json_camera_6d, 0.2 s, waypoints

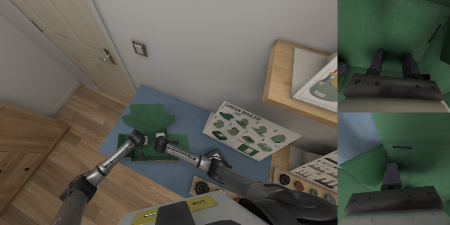R -63 178 820, -12 -4 99, 3 100 5, 0. L -184 214 815, 0 36 93, -100 3 -1, 45. Base. Head -12 69. Camera 852, 0 -36 -93
{"right": {"position": [-0.063, 0.178, 0.820], "rotation": [0.993, -0.034, 0.115, 0.028, 0.998, 0.048], "gripper": 0.000}, "left": {"position": [-0.184, 0.214, 0.815], "rotation": [0.031, 0.932, -0.360, -1.000, 0.030, -0.010], "gripper": 0.045}, "base": [0.000, 0.000, 0.000], "head": [-0.201, 1.200]}

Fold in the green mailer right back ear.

{"right": {"position": [-0.062, 0.180, 0.820], "rotation": [0.993, -0.034, 0.114, 0.029, 0.999, 0.046], "gripper": 0.000}, "left": {"position": [-0.186, 0.223, 0.827], "rotation": [0.032, 0.931, -0.363, -0.999, 0.029, -0.014], "gripper": 0.046}, "base": [0.000, 0.000, 0.000], "head": [-0.202, 1.200]}
